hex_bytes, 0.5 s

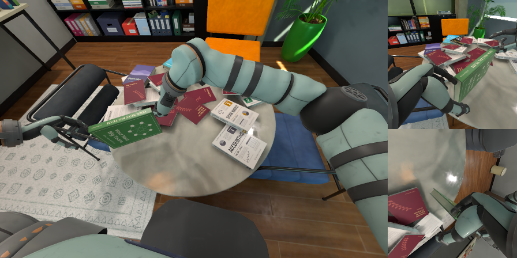R -135 331 300, -58 56 59, -32 51 -80, 36, tips 13 3 105, 11 67 106, 5 36 62. L -354 344 193, 66 74 -14, -6 -14 -99, 33, tips 13 -3 104, 18 -61 106, 5 -36 62. Base. Head 13 46. Camera 1264, -4 86 52, 100 5 0

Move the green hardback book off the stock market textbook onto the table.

8E791D9417E47E07E262580080080082986A7DB80080080065C80190E8158107E56648008008007DA75D7D4800800800800800800800800
